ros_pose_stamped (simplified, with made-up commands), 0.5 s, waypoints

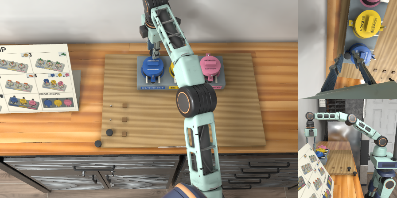R 665 151 133, 1 0 -100, -92 -39 -1, 35. Base. Camera -56 187 1239, 42 -1 -91, -1 -100 1
pose: {position: {x: 0.6646, y: 0.1512, z: 0.1331}, orientation: {x: -0.834, y: 0.552, z: -0.002, w: 0.002}}
gripper: {position: 0.0354}
base: {forward: 0.0000, left: 0.0000, turn_left: 0.000}

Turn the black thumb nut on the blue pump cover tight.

pose: {position: {x: 0.6646, y: 0.1523, z: 0.1333}, orientation: {x: -0.999, y: 0.053, z: -0.002, w: -0.001}}
